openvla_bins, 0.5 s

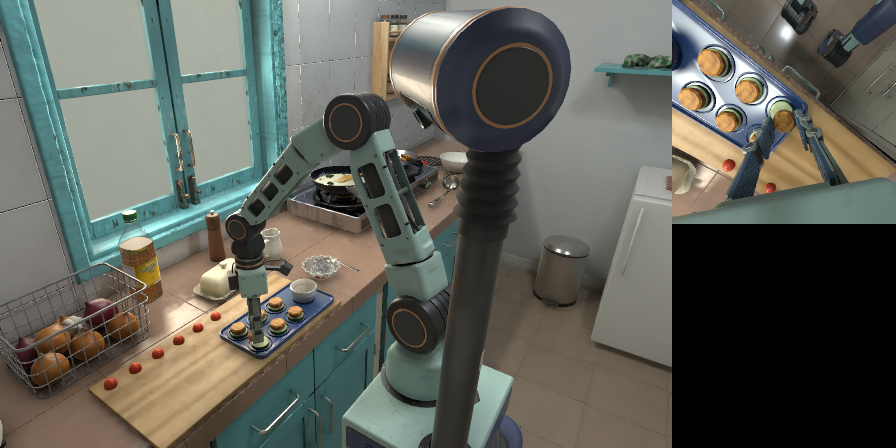R -193 254 1063, 0 91 42, 31 40 -86, 37. Base. Camera 750, 0 -91 -42

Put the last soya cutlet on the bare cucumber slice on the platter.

131 136 137 127 128 128 80 128 128 128
